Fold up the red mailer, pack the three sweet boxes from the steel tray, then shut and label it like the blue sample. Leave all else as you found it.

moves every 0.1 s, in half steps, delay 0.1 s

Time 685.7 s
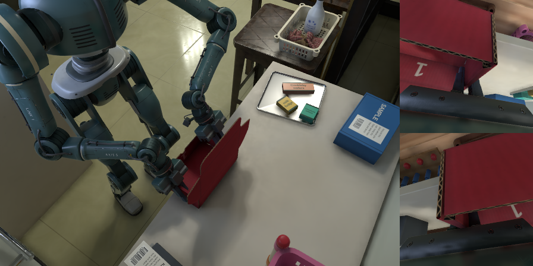C555 R479750363548581465558500581009e379705390 L512747408548581465557501582009e512677493

L506500500503496500495
L506502500503496500495
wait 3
L506506500
L506512500
L506518500
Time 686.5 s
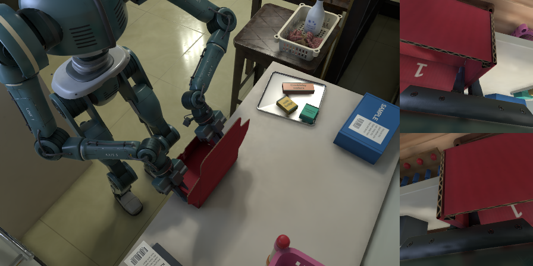C555 R479750363548581465558500581009e379705390 L512747408548581466557501582009e511677493

L506524500
hold
hold
L506524500
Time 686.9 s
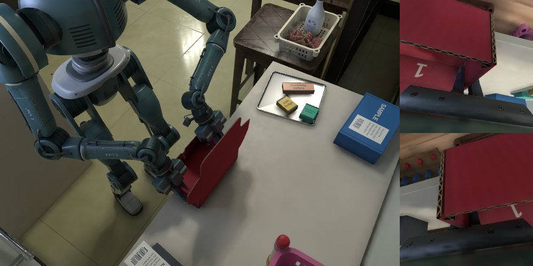C555 R479750363548581465558500581009e379705390 L512747408548581466558500582009e511677493

hold
hold
L506532500
L506542500
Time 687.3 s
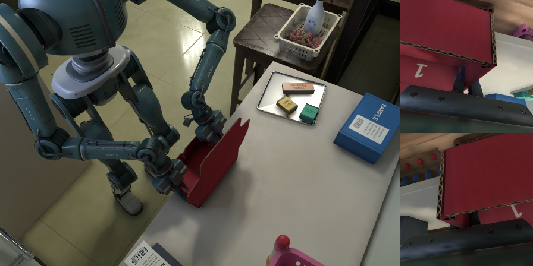C555 R479750363548581465558500581009e379705389 L512747408548581466558500582010e511677493

L504550502
L504550502e488514486
L503544503
hold
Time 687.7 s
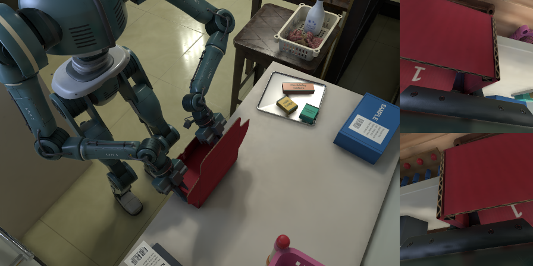C555 R479750363548581465558500581009e379705389 L512750408548581466557501582010e511678492

hold
R509506495 L504518502
R522502486 L510506499
R539500474 L531502484
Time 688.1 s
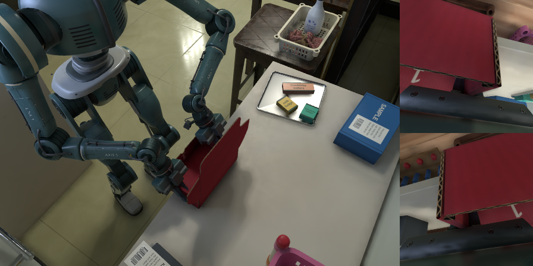C555 R480750362548581466557500582009e381705388 L513750408548581466557500582009e511678492

R546500465 L549500468
R551500464 L558500463
R549498465 L559500461e501486465
R540498470 L553500467e499486466
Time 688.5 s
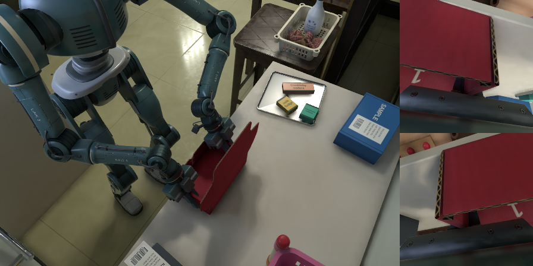C555 R491750355548581467557500582009e392701386 L523750401548581466557500582009e511676487

R531498478 L543500473
R515500490 L526498488
R504500499 L513498497
hold
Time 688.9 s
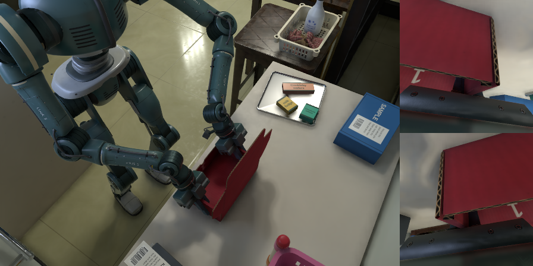C555 R496750351547581466558500581009e397699385 L529750397548581466558501582009e511675484

hold
R500500500500500500500 L500500500500500500500
hold
hold
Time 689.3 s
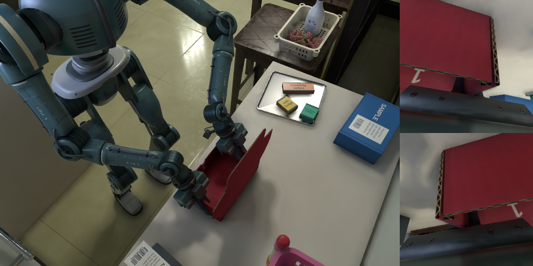C555 R497750351548581466558500581009e398699385 L529750397548581466558501582009e511675484

hold
hold
R500500500500500500536 L500500500500500500536
hold
hold
